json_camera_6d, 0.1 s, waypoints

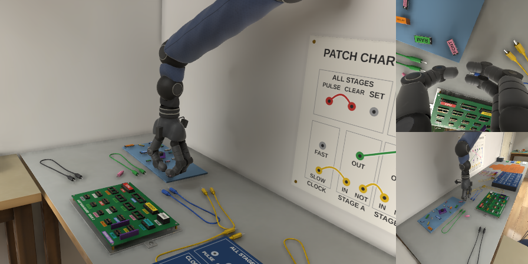R -93 123 1157, -5 96 29, 78 22 -59, 14, tips 0 -19 158, 15 17 160, -15 17 160. Camera 507, 4 -95 -30
{"arm": {"position": [-0.093, 0.123, 1.157], "rotation": [0.625, -0.200, 0.754, 0.779, 0.218, -0.588], "gripper": 0.014, "thumb": [0.000, -0.019, 0.158], "index": [0.015, 0.017, 0.160], "middle": [-0.015, 0.017, 0.160]}}

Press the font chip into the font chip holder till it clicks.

{"arm": {"position": [-0.086, 0.126, 1.203], "rotation": [0.250, -0.281, 0.927, 0.967, 0.112, -0.227], "gripper": 0.014, "thumb": [0.000, -0.019, 0.158], "index": [0.015, 0.017, 0.159], "middle": [-0.015, 0.017, 0.160]}}
